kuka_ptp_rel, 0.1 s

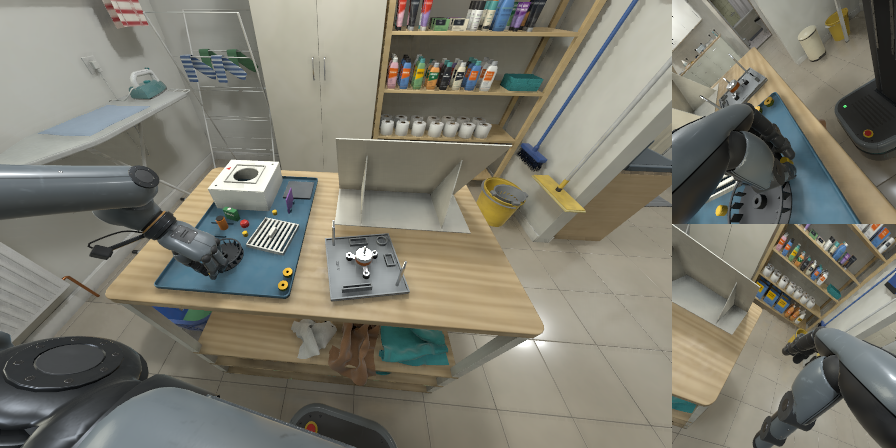R joints 6 81 52 103 -94 111 -172, 380 -419 372, 1 0 -100, 100 0 1, 96, tips 17 -13 122, 29 106 123, 6 107 125, -18 107 121. L joints 38 124 -61 123 152 -56 -96, 342 392 43, 0 0 -100, -13 99 0, 4, tips 16 -36 123, 24 -56 125, 6 -57 124, -13 -40 58. Torso joints 593. Base. Head 15 45. Camera 128 21 511, 68 18 -71, 25 -97 0

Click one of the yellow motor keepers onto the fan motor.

R: PTP_REL {A1 -0.01, A2 -0.04, A3 0.10, A4 0.05, A5 0.00, A6 0.07, A7 0.01}
L: PTP_REL {A1 0.56, A2 -1.66, A3 2.21, A4 1.94, A5 -2.18, A6 -0.05, A7 2.99}
L: GRIP(0.0)
